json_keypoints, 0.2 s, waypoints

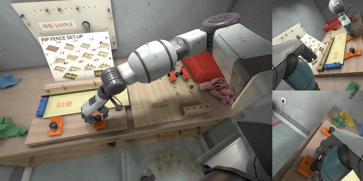R 452 22 84, 0 -1 -100, 20 98 -1, 37, tips 22 29 153, 34 86 154, 9 87 154. L 636 511 241, 9 -33 -94, -22 91 -35, 119, tips 21 14 152, 30 -130 154, 6 -130 154. Base. Head -27 54. Camera 145 -34 653, 53 -27 -81, -46 -89 0
{"right": {"points": [451.5, 22.8, 204.1, 446.2, -6.1, 84.4, 457.8, 49.3, 83.9], "thumb": [21.6, 29.4, 153.0], "index": [33.7, 86.4, 154.2], "middle": [9.3, 86.5, 153.9]}, "left": {"points": [625.5, 551.1, 353.5, 620.5, 574.4, 216.9, 651.1, 447.6, 264.9], "thumb": [21.4, 13.5, 151.9], "index": [29.9, -129.6, 153.6], "middle": [5.8, -130.2, 154.5]}, "base": [0.0, 0.0, 0.000], "head": [-0.478, 0.937]}

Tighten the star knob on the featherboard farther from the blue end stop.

{"right": {"points": [454.3, 23.1, 205.8, 462.1, -4.8, 86.0, 446.1, 49.8, 85.7], "thumb": [21.6, 29.1, 152.7], "index": [33.6, 86.8, 154.2], "middle": [8.8, 86.8, 153.9]}, "left": {"points": [625.5, 551.5, 353.6, 620.5, 574.7, 217.0, 651.2, 447.9, 265.0], "middle": [5.8, -130.1, 154.5]}, "base": [0.0, 0.1, 0.000], "head": [-0.464, 0.938]}
